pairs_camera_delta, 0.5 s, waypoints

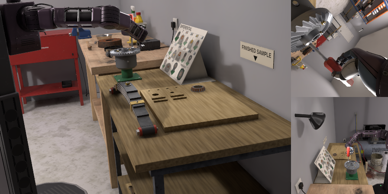R -82 -370 1919, 21 -42 88, -97 0 23, 22, tips 15 21 105, 21 56 106, 4 56 107, -8 37 47, -19 35 42. Base. Camera 514, -7 -95 -31

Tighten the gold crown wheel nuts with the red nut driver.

position x=-1 y=+5 z=+1 rotation rx=+0.4 ry=+4.3 rz=+1.5 grip=-15 thumb thumb_x=+1 thumb_y=+21 thumb_z=-6 index index_x=-1 index_y=-10 index_z=-3 middle middle_x=+0 middle_y=-11 middle_z=-4 ring ring_x=+0 ring_y=+0 ring_z=+0 little little_x=+0 little_y=+0 little_z=+0 | base forward=+0 left=+0 turn_left=+0.0
